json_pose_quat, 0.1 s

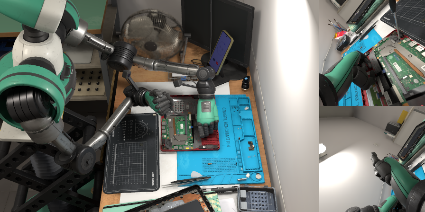R 473 -21 223, 93 -7 37, -13 -98 14, 0, tips 54 100 77, 22 46 56, 5 44 53, -12 42 46, -29 41 43. L 555 -9 10, 0 1 -100, 6 100 1, 1, tips 18 -35 106, 18 -60 108, 7 -44 74, -10 -40 65, -21 -39 59. Base. Camera 439 -1183 1246, -2 73 -68, 100 -3 -6
{"right": {"position": [0.473, -0.021, 0.223], "rotation": [0.095, 0.561, 0.022, 0.822], "gripper": 0.000, "thumb": [0.054, 0.100, 0.077], "index": [0.022, 0.046, 0.056], "middle": [0.005, 0.044, 0.053], "ring": [-0.012, 0.042, 0.046], "little": [-0.029, 0.041, 0.043]}, "left": {"position": [0.555, -0.009, 0.010], "rotation": [0.002, -0.030, -1.000, -0.006], "gripper": 0.001, "thumb": [0.018, -0.035, 0.106], "index": [0.018, -0.060, 0.108], "middle": [0.007, -0.044, 0.074], "ring": [-0.010, -0.040, 0.065], "little": [-0.021, -0.039, 0.059]}, "base": [0.000, 0.000, 0.000]}

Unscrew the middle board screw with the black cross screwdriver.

{"right": {"position": [0.473, -0.020, 0.221], "rotation": [0.083, 0.561, 0.034, 0.823], "thumb": [0.055, 0.100, 0.077], "index": [0.023, 0.048, 0.054], "middle": [0.005, 0.047, 0.052], "ring": [-0.013, 0.044, 0.045], "little": [-0.029, 0.042, 0.043]}, "left": {"position": [0.555, -0.009, 0.005], "rotation": [0.004, -0.029, -1.000, -0.010], "gripper": 0.003, "index": [0.016, -0.064, 0.111], "middle": [0.006, -0.044, 0.075], "ring": [-0.010, -0.040, 0.066], "little": [-0.021, -0.038, 0.059]}}
